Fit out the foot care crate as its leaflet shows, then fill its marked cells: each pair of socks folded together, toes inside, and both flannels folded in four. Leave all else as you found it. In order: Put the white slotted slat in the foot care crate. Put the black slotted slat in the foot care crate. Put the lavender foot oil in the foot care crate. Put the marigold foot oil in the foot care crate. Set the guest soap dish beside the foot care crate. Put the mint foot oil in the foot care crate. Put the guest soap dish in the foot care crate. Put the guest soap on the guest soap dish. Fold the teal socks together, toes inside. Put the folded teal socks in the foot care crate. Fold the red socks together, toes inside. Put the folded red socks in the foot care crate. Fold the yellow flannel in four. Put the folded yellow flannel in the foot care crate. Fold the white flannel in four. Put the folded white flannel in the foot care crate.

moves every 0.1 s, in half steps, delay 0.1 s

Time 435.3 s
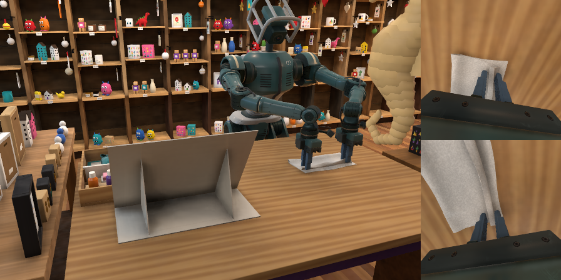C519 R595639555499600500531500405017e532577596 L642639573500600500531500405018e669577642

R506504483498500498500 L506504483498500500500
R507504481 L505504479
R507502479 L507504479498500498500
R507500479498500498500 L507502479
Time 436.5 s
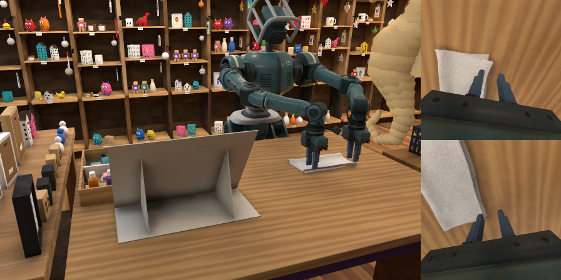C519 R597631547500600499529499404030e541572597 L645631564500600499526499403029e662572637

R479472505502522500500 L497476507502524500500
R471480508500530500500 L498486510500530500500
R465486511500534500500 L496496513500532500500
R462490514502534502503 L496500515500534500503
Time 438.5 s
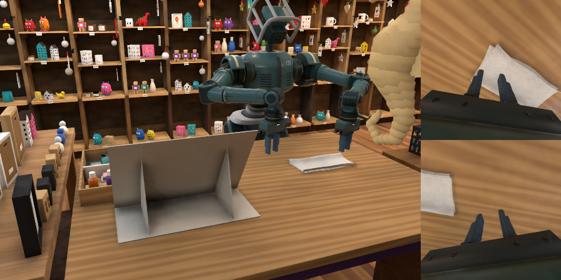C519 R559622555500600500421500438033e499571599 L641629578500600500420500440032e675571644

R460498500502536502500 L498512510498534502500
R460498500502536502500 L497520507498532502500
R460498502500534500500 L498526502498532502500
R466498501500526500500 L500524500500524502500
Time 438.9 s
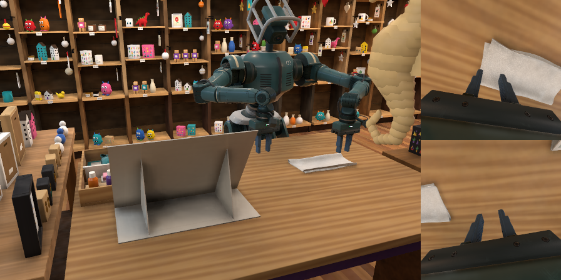C519 R549621555500600500407500464033e490571602 L641633580498600499406498465035e677573646

R484500500500514500500 L500514500500512500500
hold
R500500500
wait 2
L501510496
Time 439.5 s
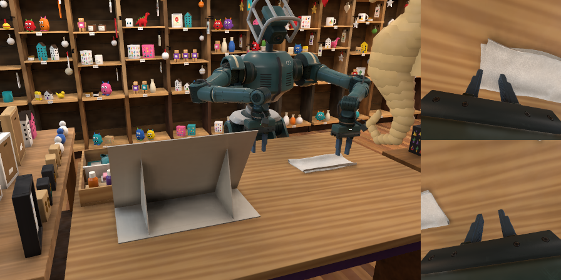C519 R547621555500600500405500469033e489571603 L641635580498600499405498470035e676574646

L501520494
L501526492
L501524492
L501516494500500498500
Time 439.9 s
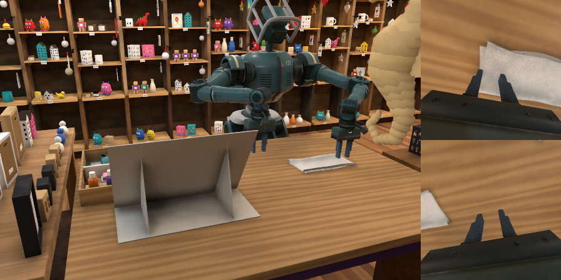C519 R547621555500600500405500469033e489571603 L641638579498600499405498470035e675576645

hold
hold
hold
hold
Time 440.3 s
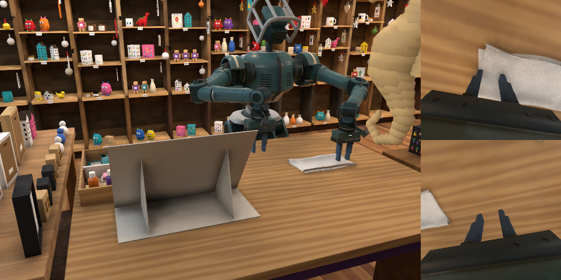C519 R547621555500600500405500469033e489571603 L641640578499600499405499470035e674576645

hold
L500502500
L500506500
L500508500
L500508500
L498510500
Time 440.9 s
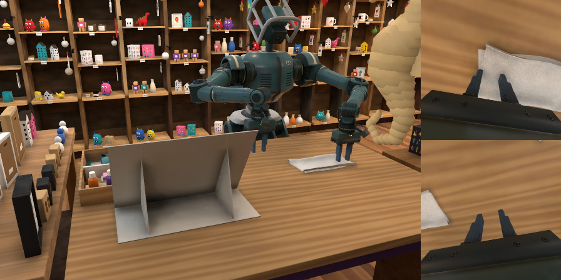C519 R547621555500600500405500469033e489571603 L641640578499600499405499470035e674576645

L494510499
L490510498500500502488
L485510496
L483508496500500502490
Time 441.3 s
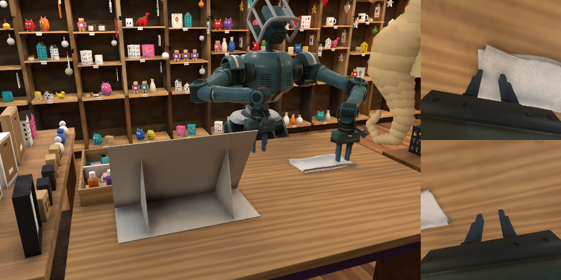C519 R547621555500600500405500469033e489571603 L640641577500600499405499469027e673577644

L484508498500500502490
L488508498500500502490
L494508499500500502493
L496508501500500500494
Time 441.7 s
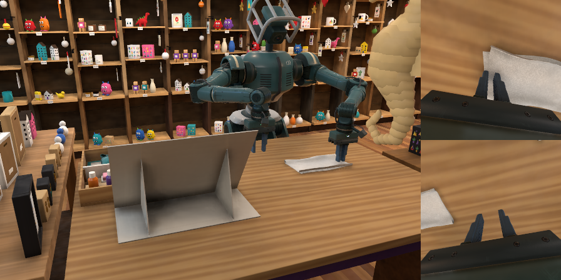C519 R547621555500600500405500469033e489571603 L638641577499600499405499469008e671577643

hold
L498510502502500502495
hold
hold
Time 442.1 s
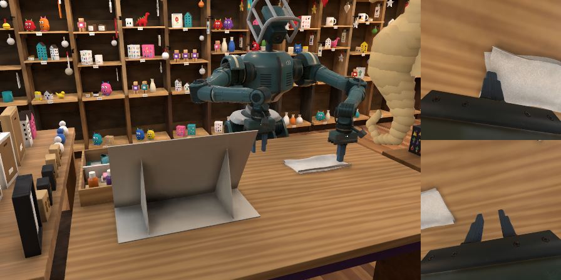C519 R547621555500600500405500469033e489571603 L638641577499600499405499469000e671577643

L498508500500502500500
hold
L498510502500500500500
hold
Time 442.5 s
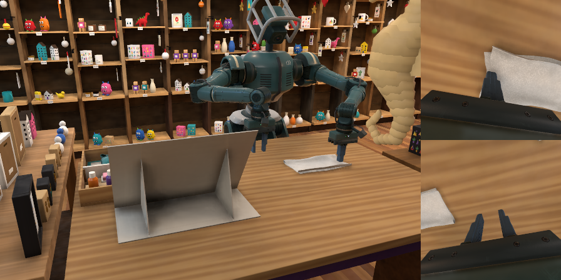C519 R547621555500600500405500469033e489571603 L638641577499600499405499470000e671577643

hold
L498502502502500500500
L498494502504500497518
L494494499
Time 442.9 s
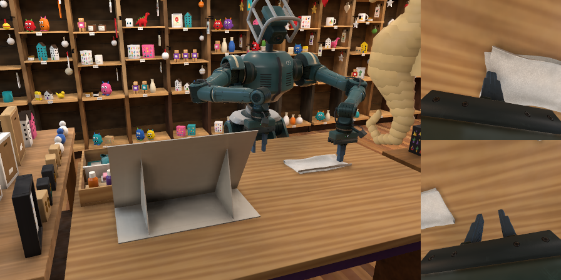C519 R547621555500600500405500469033e489571603 L638640577500600500405500469000e671577643

L487494496502500500533
L483498494500500500500
L483498494500500500525
L485502496
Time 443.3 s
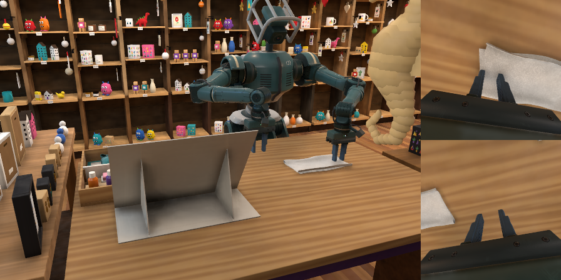C519 R547621555500600500405500469033e489571603 L635639576500600501405501469036e668576641

L485502496
L491504497
L496504499
hold
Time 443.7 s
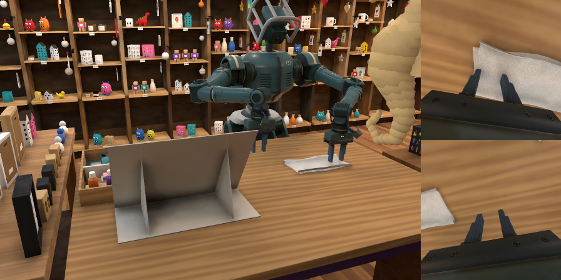C519 R547621555500600500405500469033e489571603 L633640575500600501405501469043e667576641

hold
hold
L506500501498500500500
L510498502
L509498503
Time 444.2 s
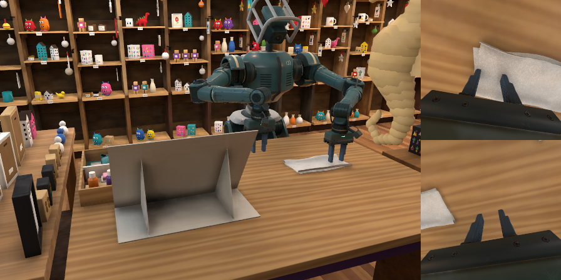C519 R547621555500600500405500469033e489571603 L634640576500600500405500469043e668576641

hold
hold
L500502500
L500506500
L500510500
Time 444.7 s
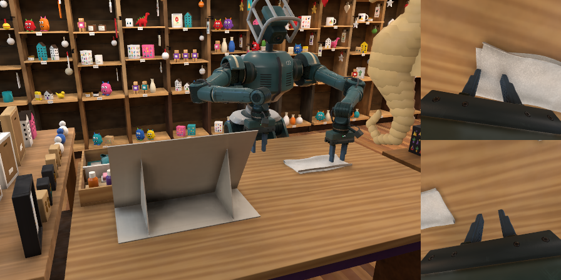C519 R547621555500600500405500469033e489571603 L634640576500600500405500469043e668576641

L500512500
L500516500500500500497
L500516500500500500509
L500514500500500500490
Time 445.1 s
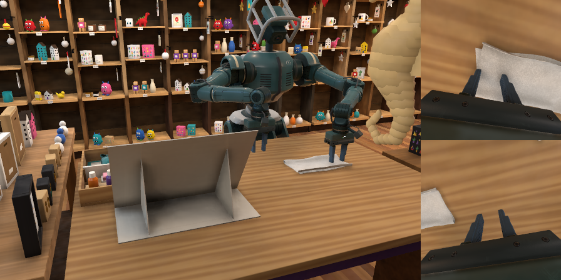C519 R547621555500600500405500469033e489571603 L634641576501600500405501469042e668577641

L496514499
L490514498500500502490
L486514498500500502493
L483514496500502502490
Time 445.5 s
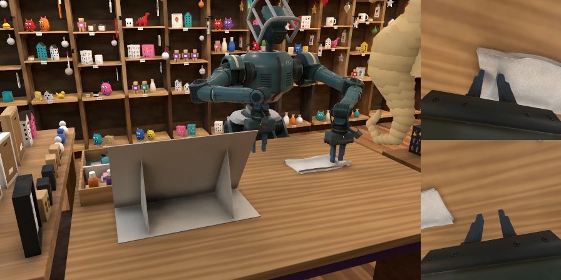C519 R547621555500600500405500469033e489571603 L633641575501600500405501469026e667577641

L481514497500502502490
L484512498500500502490
L488514500500500502492
L494514501500500502495
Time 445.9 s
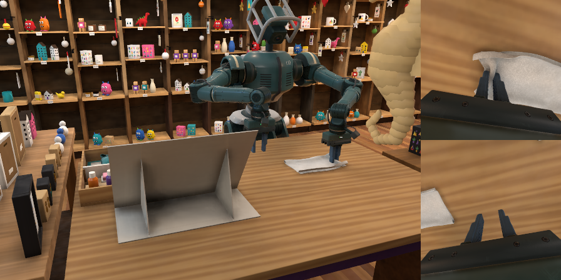C519 R547621555500600500405500469033e489571603 L630641574501600500405501469011e665577640

L496512501500500502495
hold
hold
L498514502
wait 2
L492492501
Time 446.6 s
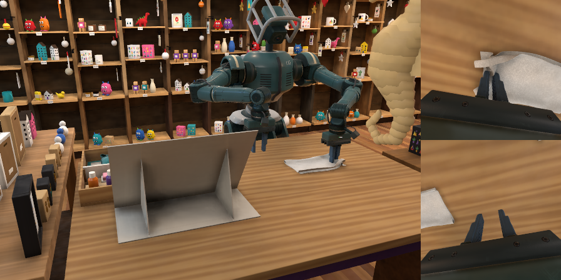C519 R547621555500600500405500469033e489571603 L630641574501600499405500469009e665577640

L486470498
L483456494
L481458495
L477466493
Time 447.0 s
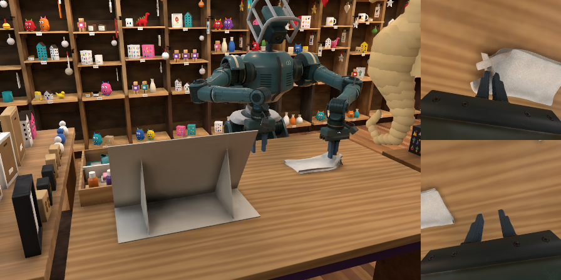C519 R547621555500600500405500469033e489571603 L627633573500600499405500469008e664573638

L474470492
L471472492500500498500
L473474492
L481486495
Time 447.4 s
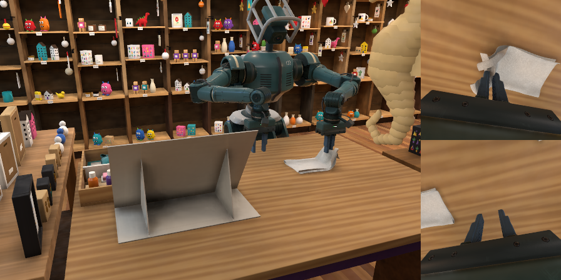C519 R547621555500600500405500469033e489571603 L621627572501600499405501469008e659570636

L493496497
hold
hold
hold
L487490494498500500500
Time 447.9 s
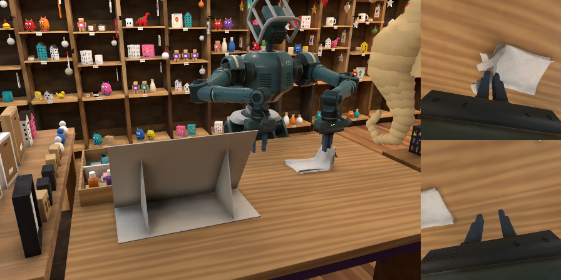C519 R547621555500600500405500469033e489571603 L620627571501600499405501469008e658570636

L474482490
L464482487498500500500
L464490487498500500500
L464496489
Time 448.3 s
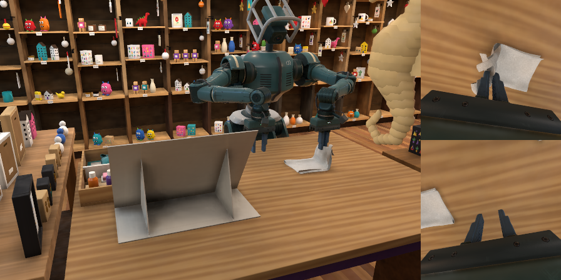C519 R547621555500600500405500469033e489571603 L614624569501600498405500469008e652568634

L462500489
L462506489498500500500
L464510489
L468514489
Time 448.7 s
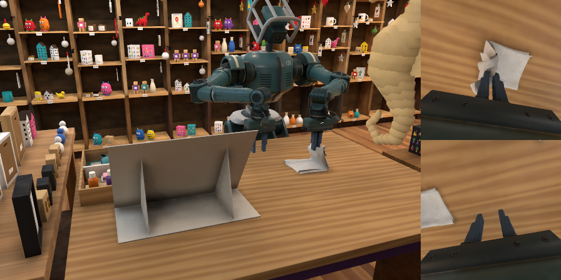C519 R547621555500600500405500469033e489571603 L606625567501600497405500469008e645568632

L468516491
L471522492
L473524492498500500500
L474528492
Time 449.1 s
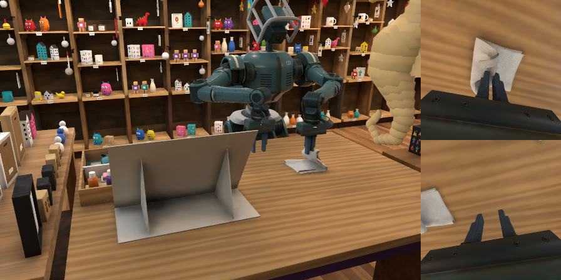C519 R547621555500600500405500469033e489571603 L600629565500600497405499469008e637570631

L479532493
L483536494
L487536496
L491524497
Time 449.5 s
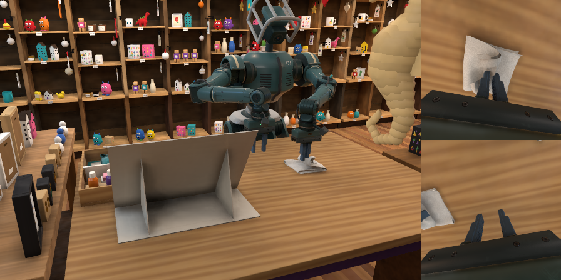C519 R547621555500600500405500469033e489571603 L596636563501600497405499469008e630574631

hold
hold
L500500500
L500500500500500500513
hold
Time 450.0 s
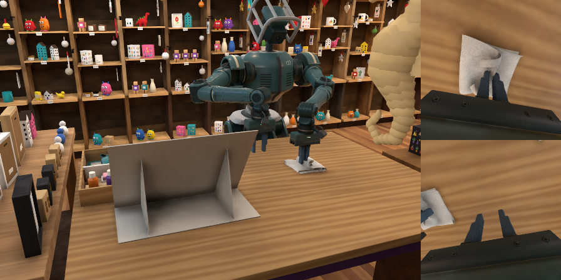C519 R547621555500600500405500469033e489571603 L595637563501600496405499469008e629574631

hold
hold
L498500500500500500505
L496500499498500502500
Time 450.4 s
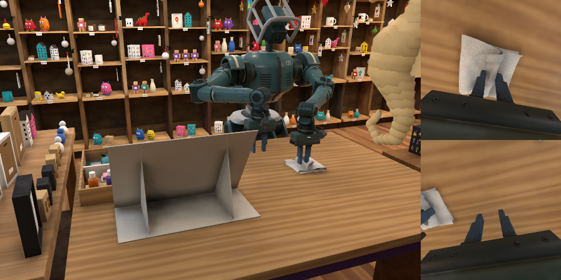C519 R547621555500600500405500469033e489571603 L595637563501600496405499469025e629574631

L491502495495500505500
L485504492493500507500
L476506491491500507500
L472504490491500507500
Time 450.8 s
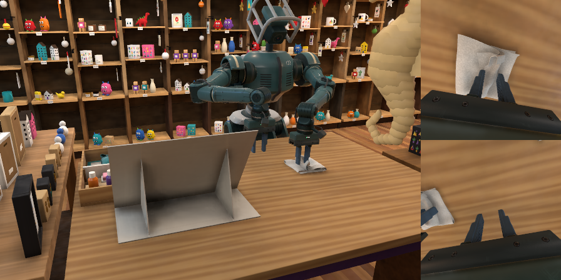C519 R547621555500600500405500469033e489571603 L593638562497600493405495469026e630575632

L470504490491500507500
L468502489491500509500
L468500489491500509500
L470498488491500507500
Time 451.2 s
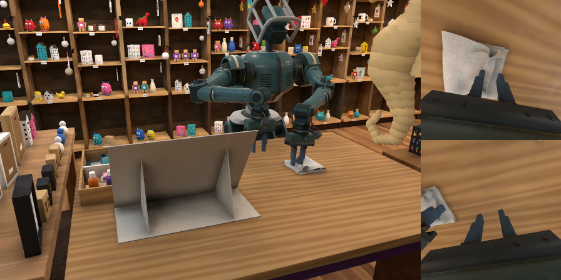C519 R547621555500600500405500469033e489571603 L586638560491599486405487470026e629576632

L470498488491500507500
L470498488
L476494491498500502503
L484478498
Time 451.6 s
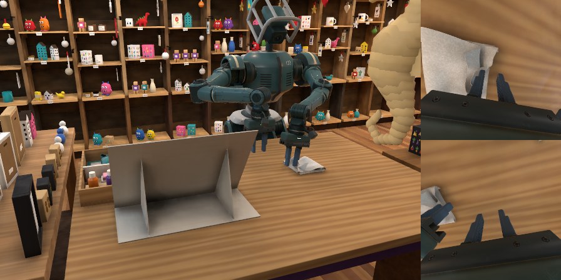C519 R547621555500600500405500469033e489571603 L581638558487597482406482471026e626576632

L494460503500500500503
L503454506
L508456511500500500507
L521464521502500498500
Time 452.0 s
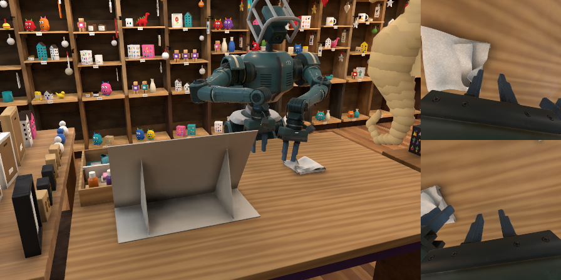C519 R547621555500600500405500469033e489571603 L579630558487597481406482471037e628572631

L537470533504500497509
L555478546506500497500
L569484556506500497509
L576488561507500495500
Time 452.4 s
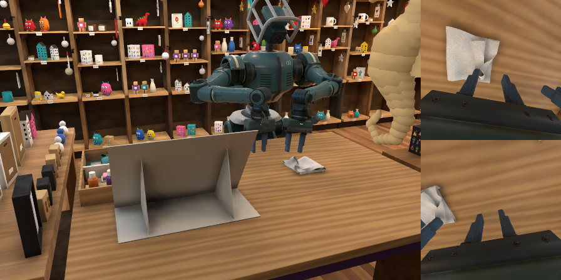C519 R547621555500600500405500469033e489571603 L586624565488598483406484471048e640570631

L578488563507500495509
L578488563508500497500
L578488563508500497509
L578488563507500495500
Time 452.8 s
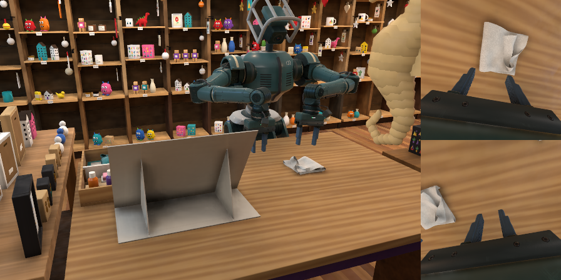C519 R547621555500600500405500469033e489571603 L604621579491599487405488470070e665568639

L576488563507500495509
L576488561507500495500
L578488561507500495510
L578488563507500495500
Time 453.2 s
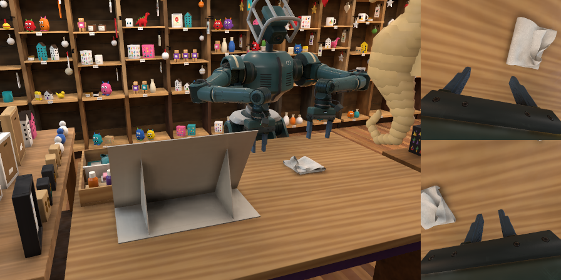C519 R547621555500600500405500469033e489571603 L620619593495599491405493469088e680567648

L578488563508500497509
L578488561508502497500
L578488561507502495509
L576488561507500495500
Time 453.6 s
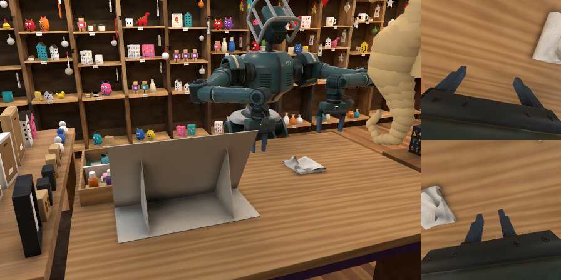C519 R547621555500600500405500469033e489571603 L636616606498600496405496470105e693565661

L571488558508500497500
L546492538506500497500
hold
hold
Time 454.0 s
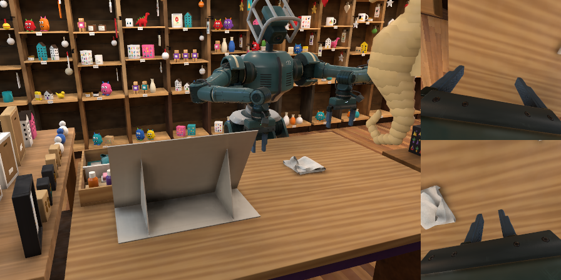C519 R547621555500600500405500469033e489571603 L648614616500600499405500469110e699564670

hold
R535504507
R571506514500500502500
R589508517
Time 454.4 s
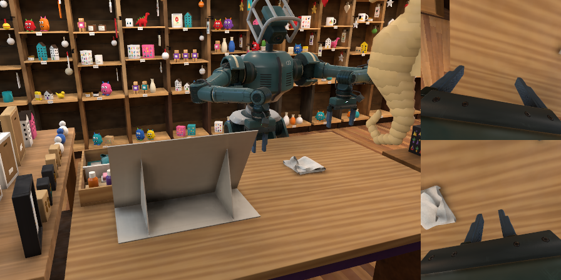C519 R552622556500600500405500469033e493572601 L648614616500600500405500469110e699564670

R588508517498500502500
R586510518498500502500
R586508518
R586508518500500502500
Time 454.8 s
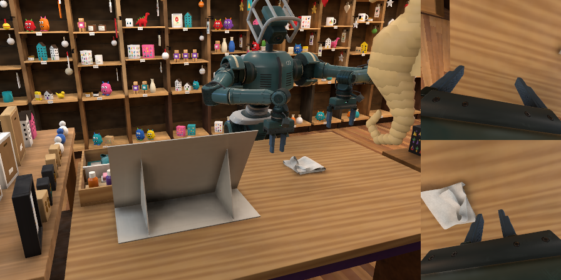C519 R570624560498600500405498469033e507573597 L648614616500600500405500469110e699564670

R586508518498500502500
R585508516
R583508516
R575512515
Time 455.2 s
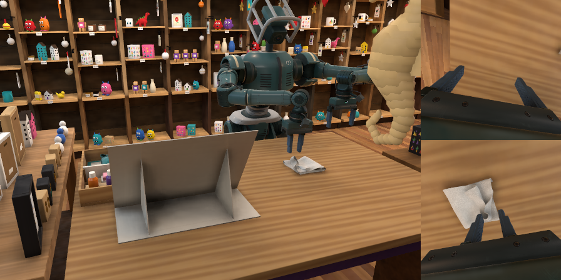C519 R588625563497600500405497469033e523574595 L648614616500600500405500469110e699564670

R565518515498500502500
R552524512
R542528512
R534530511
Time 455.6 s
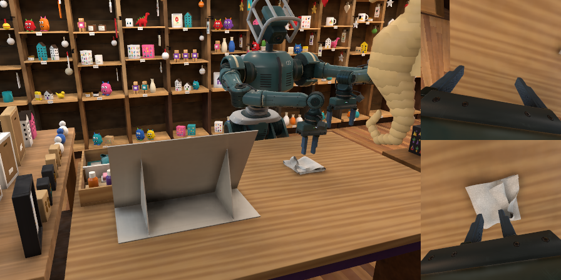C519 R601629566496600499405496469033e535575596 L648614616500600500405500469110e699564670

R530530510
R519518505
hold
R500500500
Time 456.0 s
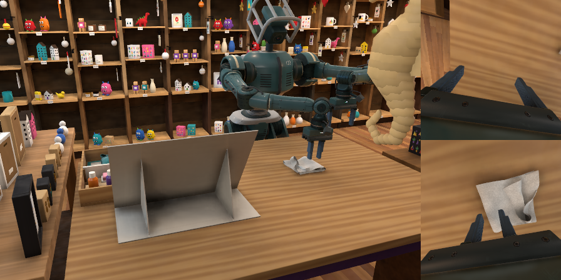C519 R606634568496600499405496469033e539577597 L648614616500600500405500469110e699564670

hold
R500502500500500500503
R500512500
R500524500
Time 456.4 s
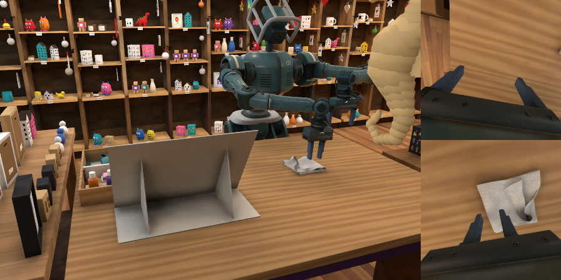C519 R606635568496600499405496469036e539577598 L648614616500600500405500469110e699564670

R500530500
R500528500
R500518500
hold
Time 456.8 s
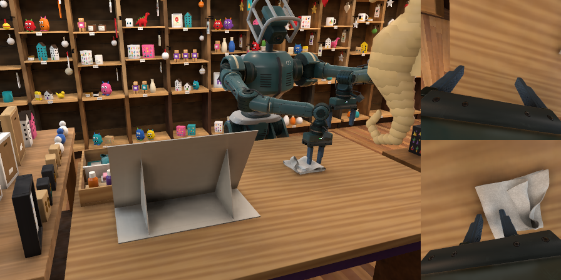C519 R606640568496600499405496469036e539580598 L648614616500600500405500469110e699564670

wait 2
R500502500
R500504500
R500508500
R500510500
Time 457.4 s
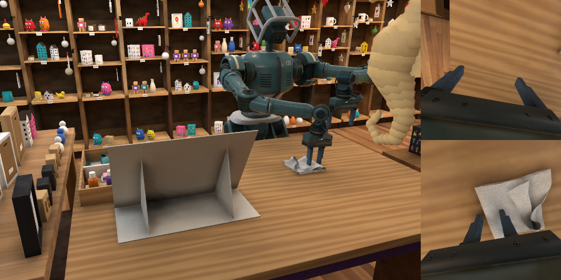C519 R606641568496600499405496469036e539580598 L648614616500600500405500469110e699564670

R496510499
R491510497
R487510496502500500489
R485510496
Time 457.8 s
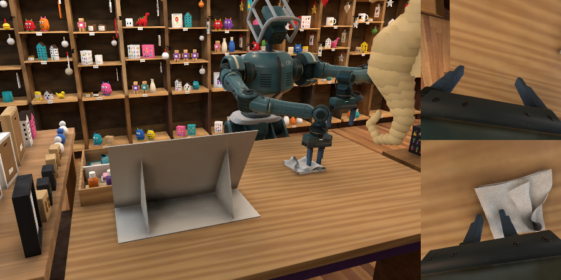C519 R606641568496600498405496469035e539580598 L648614616500600500405500469110e699564670

R485510496500500500479
R490510498
R491510497502500500492
R494510499502500500494
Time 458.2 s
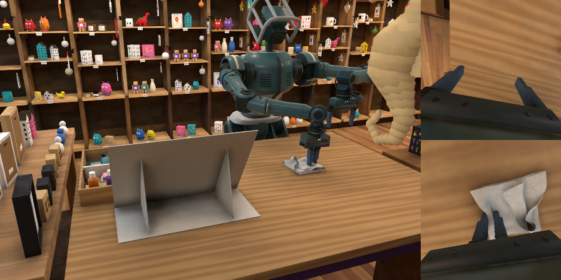C519 R603641567496600498405496469011e537580598 L648614616500600500405500469110e699564670

R496510499500500500495
R496510501500502500495
R496510501502502500495
hold
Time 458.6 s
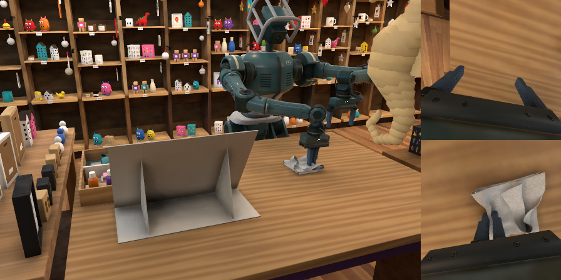C519 R603641567497600498405497469008e536580598 L648614616500600500405500469110e699564670

R496510501500500502500
hold
hold
hold
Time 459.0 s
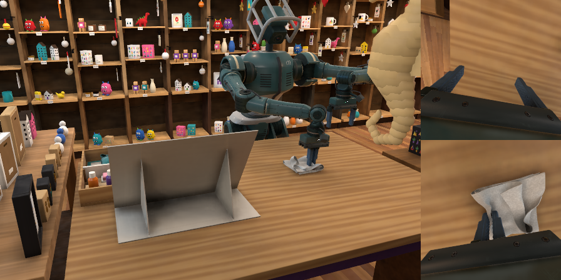C519 R603641567497600498405496469008e536580598 L648614616500600500405500469110e699564670

R496490501
R492472501
R492458499
R494452501
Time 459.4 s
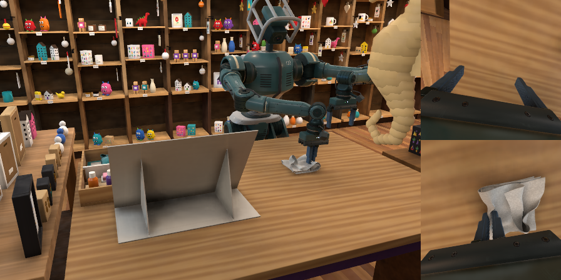C519 R602636567496600499405496469008e535578597 L648614616500600500405500469110e699564670

R494450501
R490450501502500500500
R486446500502500498500
R482446503501500496500
